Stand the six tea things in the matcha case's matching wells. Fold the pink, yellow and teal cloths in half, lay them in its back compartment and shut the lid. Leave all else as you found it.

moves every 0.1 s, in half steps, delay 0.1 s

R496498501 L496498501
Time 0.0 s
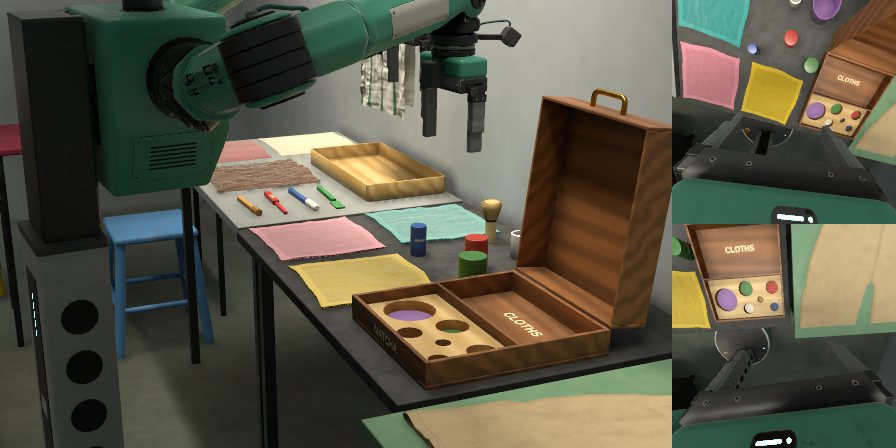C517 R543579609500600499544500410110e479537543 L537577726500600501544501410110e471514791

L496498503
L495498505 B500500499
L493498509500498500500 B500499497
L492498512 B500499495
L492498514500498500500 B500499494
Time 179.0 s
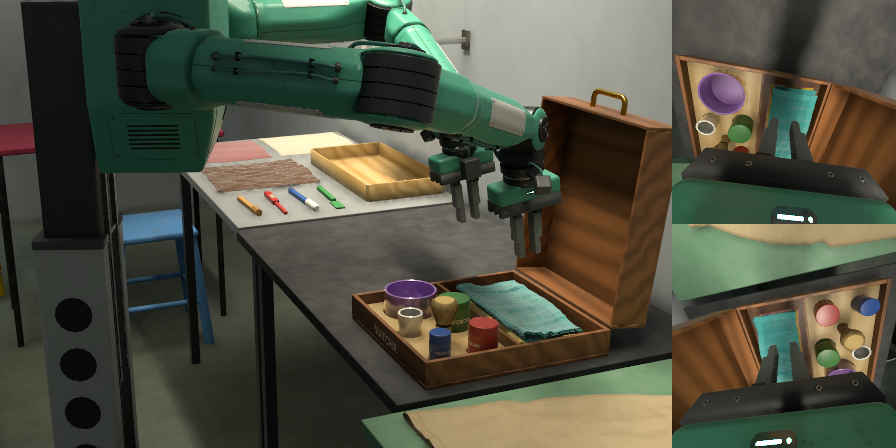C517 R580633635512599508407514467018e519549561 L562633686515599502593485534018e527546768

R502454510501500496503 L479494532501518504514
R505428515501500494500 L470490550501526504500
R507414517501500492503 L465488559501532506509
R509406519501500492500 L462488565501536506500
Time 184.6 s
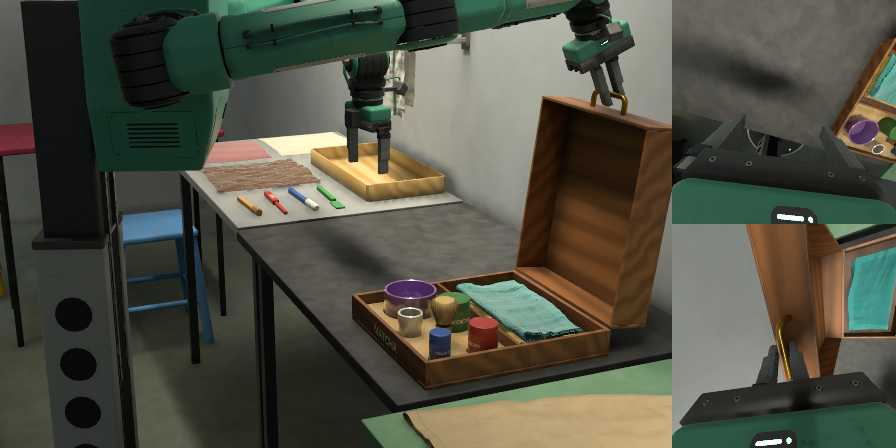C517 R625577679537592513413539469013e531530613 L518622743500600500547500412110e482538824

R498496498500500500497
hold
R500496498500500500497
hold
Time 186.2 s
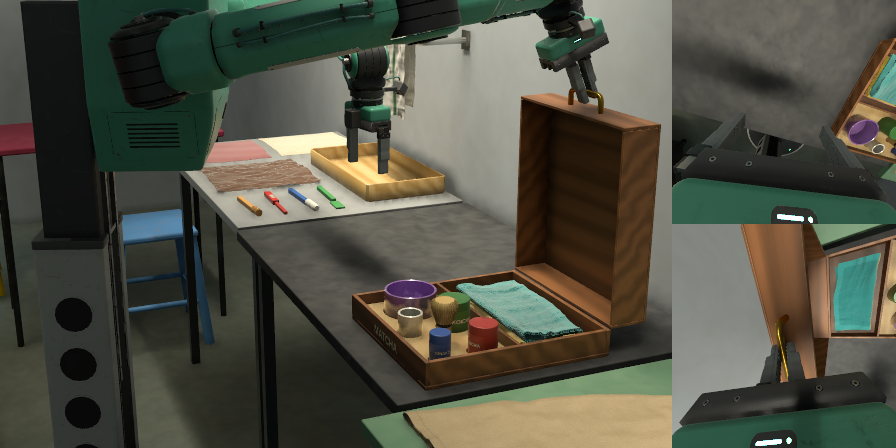C517 R610575674537592513414540469010e529525595 L518622743501600500547500412110e481538824

R446498481
R446500481
R446502481
R446502481
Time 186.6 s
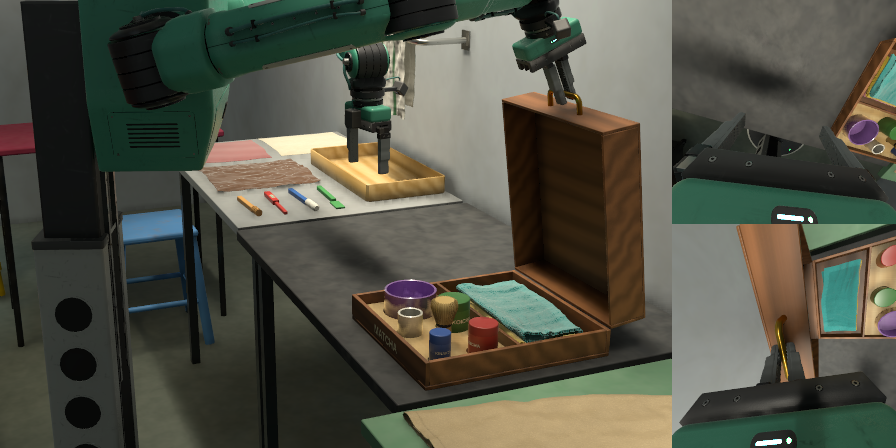C517 R598576669537592512413539469010e526523586 L518622743500600500547500412110e481538824

R448504481501500504500
R448506482
R448508481
R448510481
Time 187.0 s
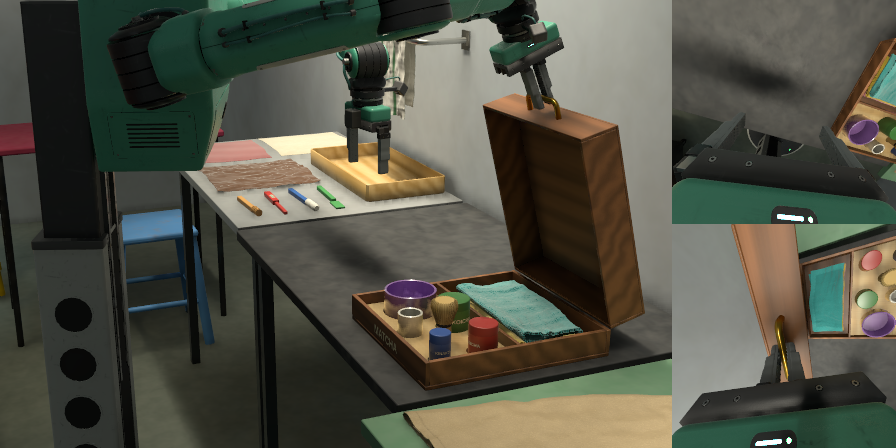C517 R588577666536592513413538468010e523522578 L518622743500600500547500412110e481538824

R448512482e487496472
R448512482
R450514482
R450516482
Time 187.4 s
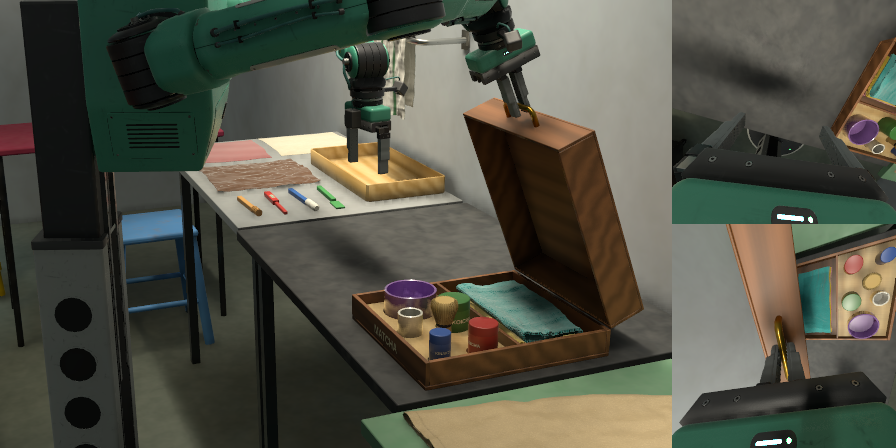C517 R578580662536592513413538468010e520521571 L518622743500600500547500412110e481538824

R450518482
R453518484
R453520484500502502500
R453522484
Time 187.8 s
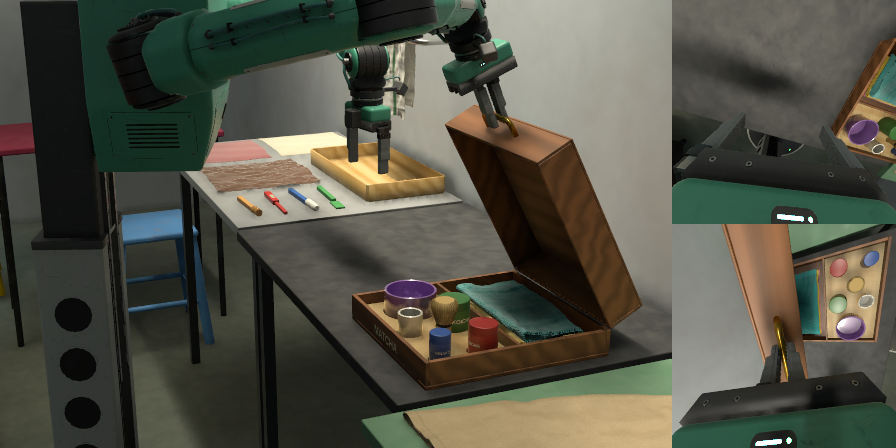C517 R568584659536592512413538468010e517522565 L518622743500600500547500412110e481538824

R453524484
R455524485501502504500
R455524485
R457526485e491508481
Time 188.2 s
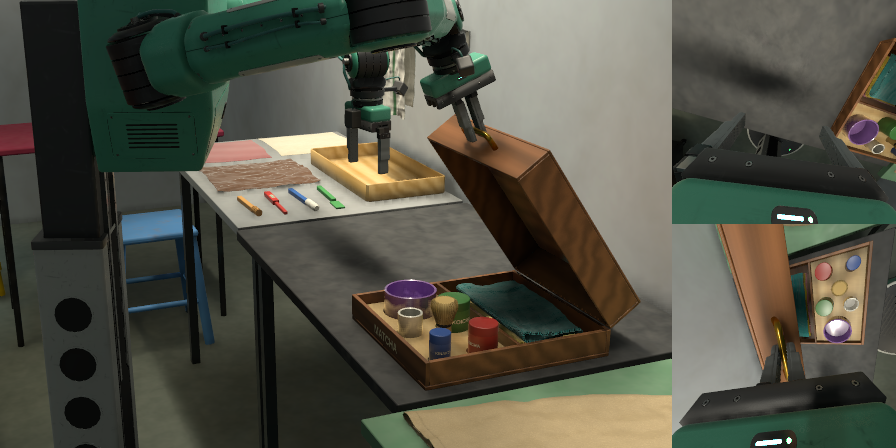C517 R559589655535593512413537468010e515524560 L518622743500600500547500412110e481538824

R457528485e491508481
R457530485
R461528486
R466526490
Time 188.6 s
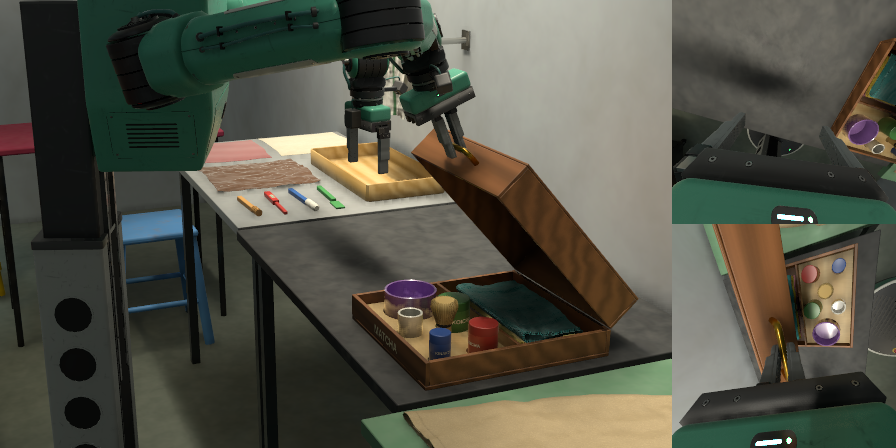C517 R550596652535593512413537468010e513526557 L518622743500600500547500412110e482538824

R474520492
R483512495
R489504498
hold
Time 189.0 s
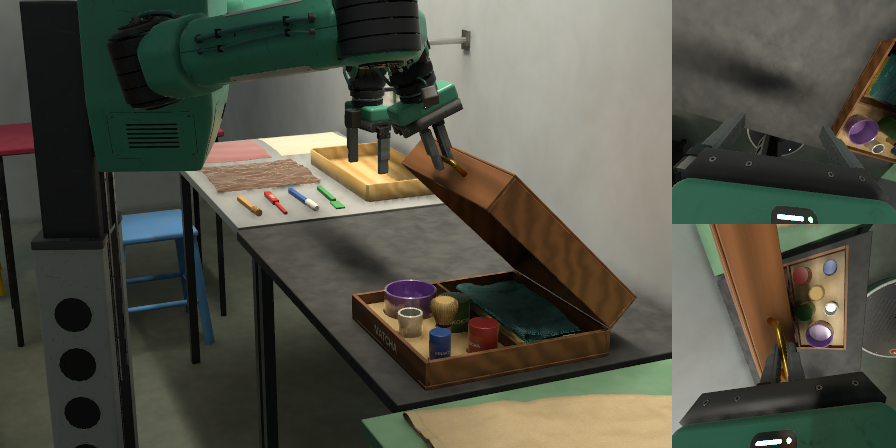C517 R546599651535593512413537468010e512528555 L518622743500600500547500412110e482538824

hold
R489504498
R481512495503502504500
R472520493
R468526491503502504500
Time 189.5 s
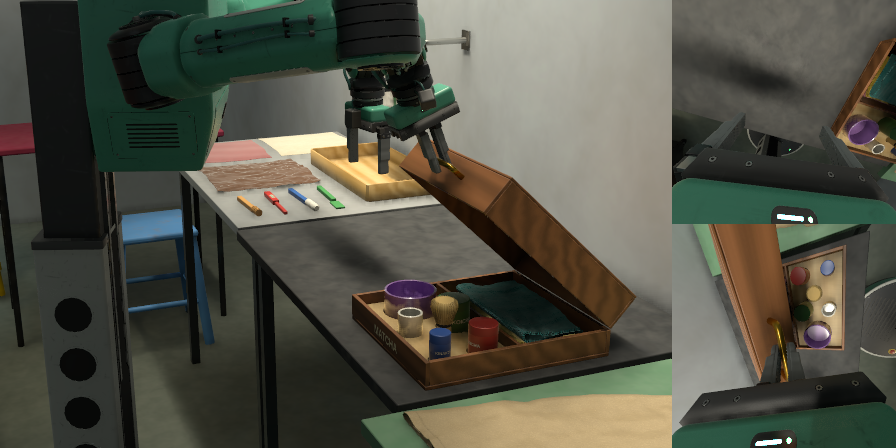C517 R544601650534593512412536468010e512530554 L518622743500600500547500412110e482538824

R466528492
R468530491501502504500
R468532491e499516494
R468532491e496514490
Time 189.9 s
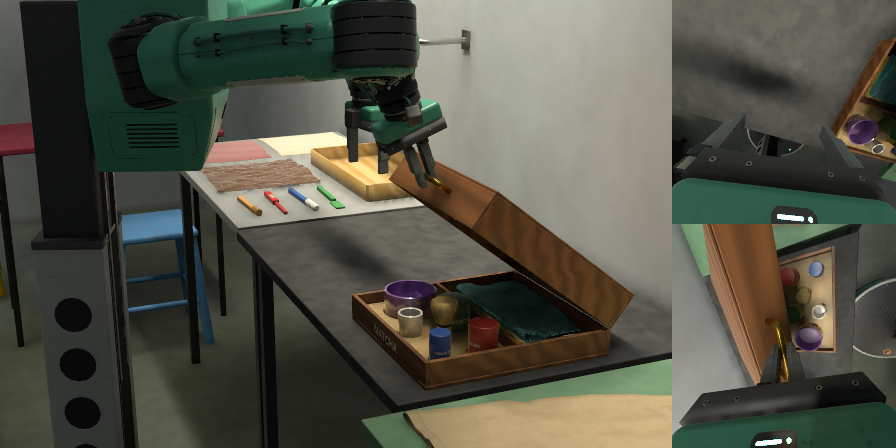C517 R538607648533594511412535468010e511533552 L518622742500600500547500412110e482538824

R468532491
R470532493
R470534493
R470534493503502504500
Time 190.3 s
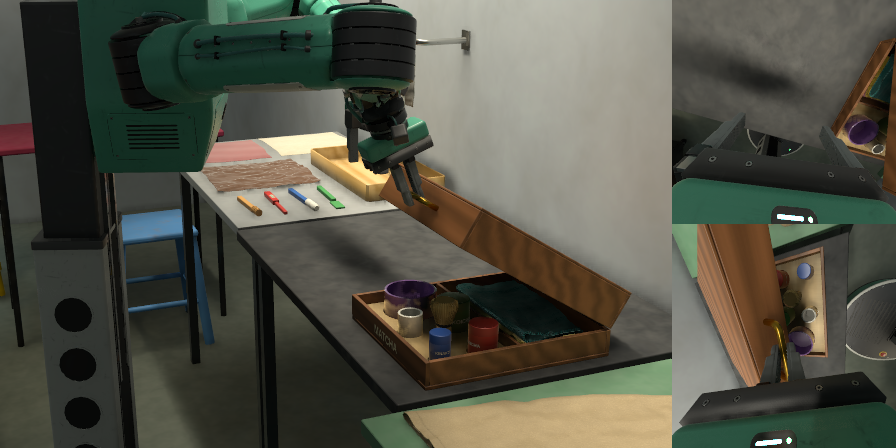C517 R532615646533594511412534468010e511537551 L518622743500600500547500412110e481538824

R473534495
R473534495
R473536495
R475536494
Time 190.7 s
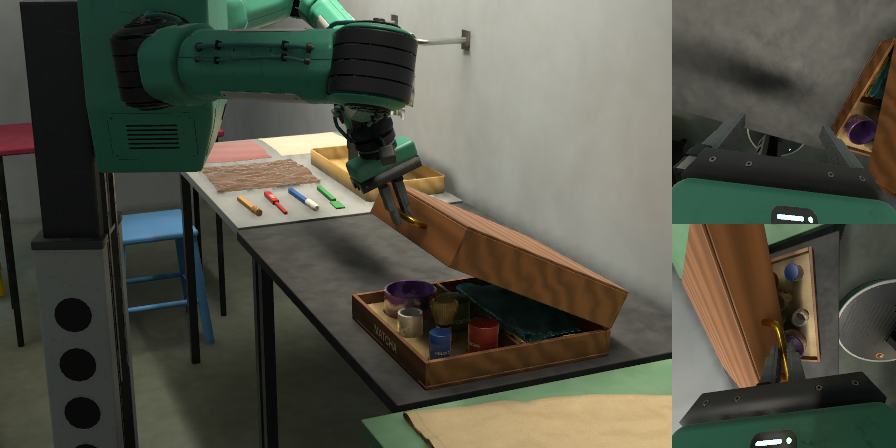C517 R527622644532594511412534467010e510543550 L518622742500600500547500412110e481538824

R475536496501504504500e502524498
R475536496e502520502 Le504502497
R475538496e500524500 Le504504497
R477538496
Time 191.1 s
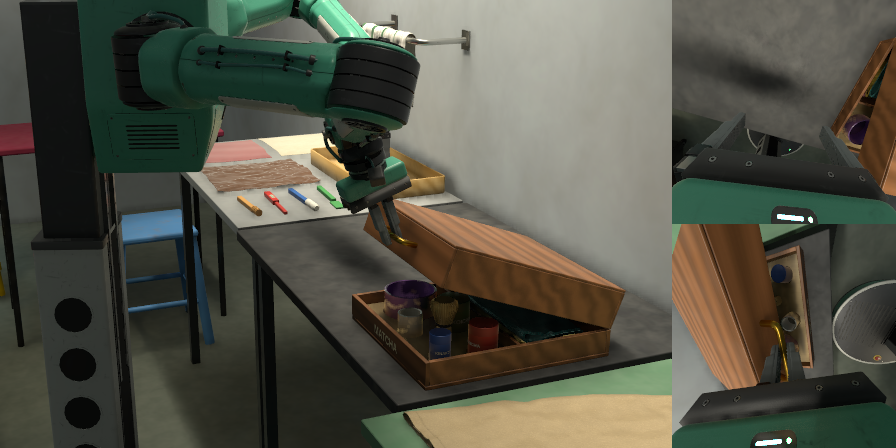C517 R523631643531595511411533468010e511548550 L518622742500600500547500412110e481539824

R477538498
R477538498503502504500
R479540497
R479540497
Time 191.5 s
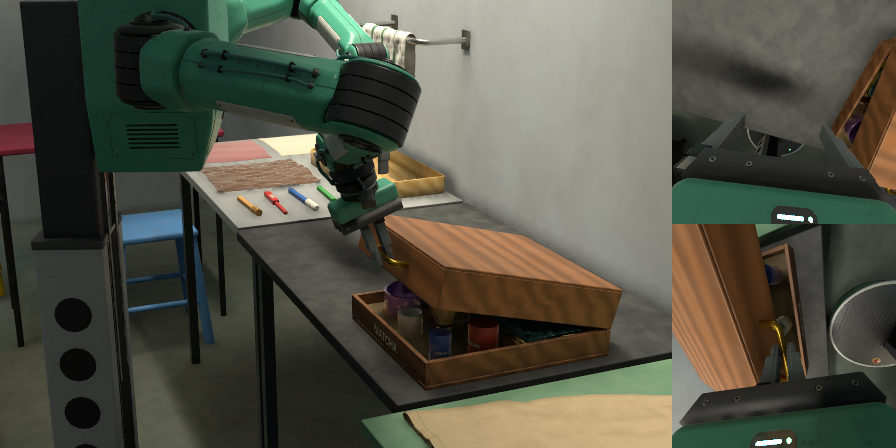C517 R520640642530595511411532468010e510555550 L518622742500600500547500412110e481539824

R482538499
R482540499501502504500e501526508
R482540499e501524508
R482540501e499528506
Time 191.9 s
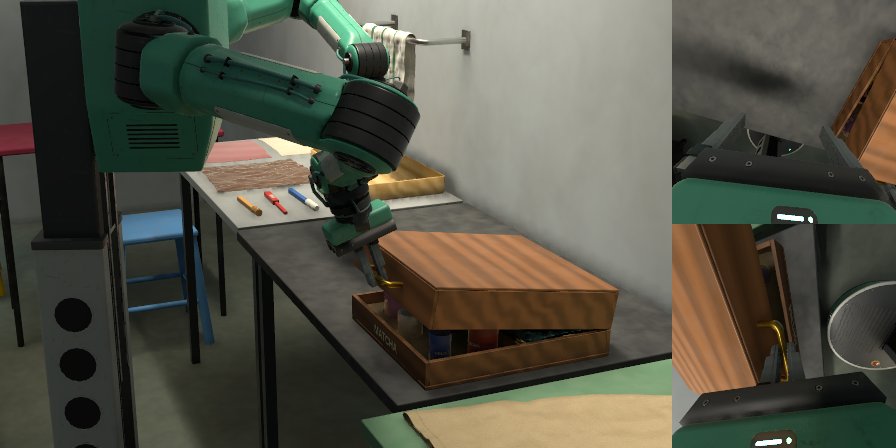C517 R517649641530595510411531467010e510560551 L518622742500600500547500412110e481539824

R484538501e498524502
R486530500e496522503
R486522502
R488516502
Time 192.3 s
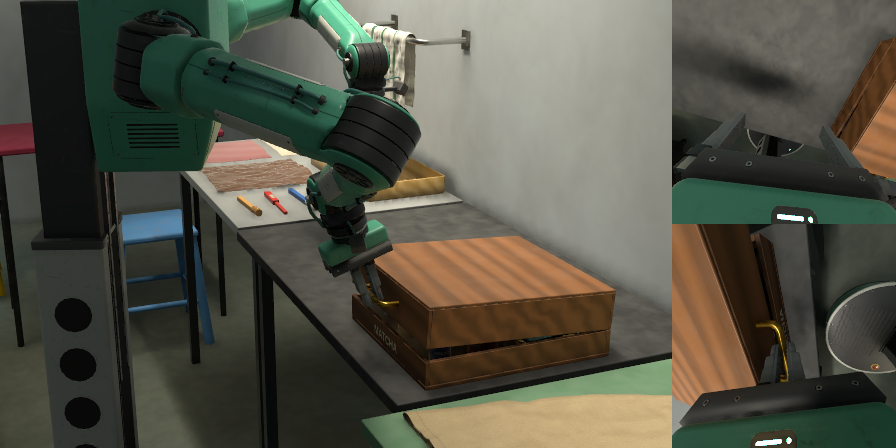C517 R516656640530595510411531467010e510565551 L518622743500600500547500412110e481539824

R488508502503502504500
hold
hold
hold
